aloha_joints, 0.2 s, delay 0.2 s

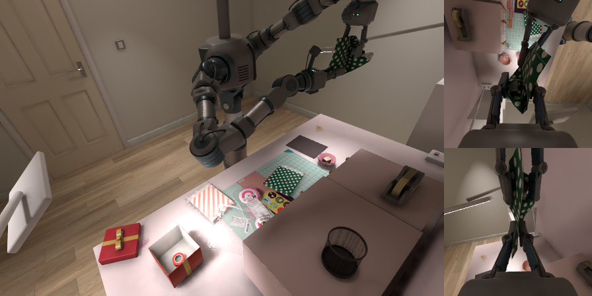R joints 50 59 -40 132 -127 24 -152, 483 -99 533, 62 78 3, 78 -62 0, 3. L joints 124 -11 -93 38 -62 109 -56, 504 -86 593, 0 0 -100, -94 34 0, 35. Torso joints 439. Base. Camera 529 -957 817, -44 67 -60, 87 49 -9
[2.156, -0.189, -1.618, 0.669, -1.082, 1.906, -0.984, 0.36, 0.878, 1.022, -0.705, 2.310, -2.214, 0.424, -2.652, 0.03, 0.439, 0.000, 0.000, 0.000]

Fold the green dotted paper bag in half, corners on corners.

[2.157, -0.185, -1.621, 0.677, -1.080, 1.897, -0.928, 0.78, 0.846, 1.044, -0.699, 2.319, -2.222, 0.396, -2.654, 0.06, 0.439, 0.000, 0.000, 0.000]
